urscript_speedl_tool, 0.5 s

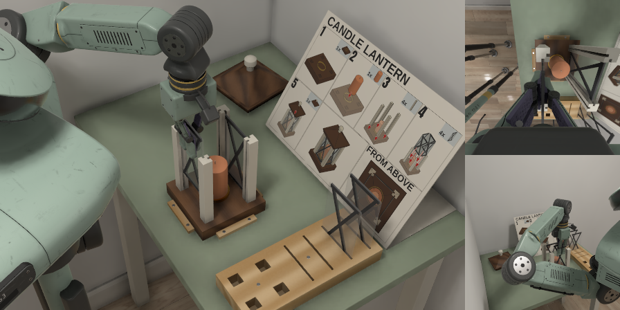R -72 858 863, 0 100 0, 85 0 53, 2. Base. Camera 1855, 0 72 70, 100 0 0

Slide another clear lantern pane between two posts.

speedl(in_tool([-0.001, -0.002, 0.086, 0.00, 0.00, 0.00]), a=5)
rq_move(255)
set_base([0.000, 0.000, 0.000])
